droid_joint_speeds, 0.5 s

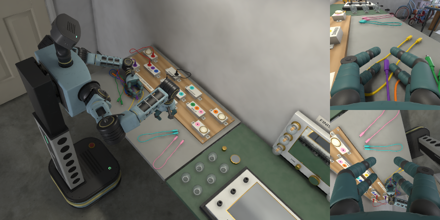R joints 44 123 -32 116 -56 90 30, 310 -440 303, 5 13 -99, -92 40 0, 31, tips 19 -24 131, 19 24 131, -19 24 131, -19 -24 131. L joints 37 17 -55 64 118 -70 -7, 422 -73 32, -31 -91 -26, -95 33 0, 16, tips 19 17 131, 19 -16 130, -19 -16 130, -19 16 130. Torso joints 686. Base. Camera -333 -1087 1500, 44 44 -79, 77 -64 7

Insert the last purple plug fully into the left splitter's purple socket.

[0.00, 0.00, 0.00, 0.00, 0.00, 0.00, 0.00, 0.72, 0.000, 0.000, 0.000, 0.000, 0.000, 0.000, 0.000, 0.000, 0.000, 0.000, 0.000, 0.000, -0.01, 0.01, 0.00, 0.01, 0.00, 0.00, 0.00, 0.82, 0.000, 0.003, 0.002, 0.000, -0.010, 0.003, 0.000, -0.007, 0.003, 0.000, 0.007, 0.003, 0.000, 0.000, 0.000, 0.000]
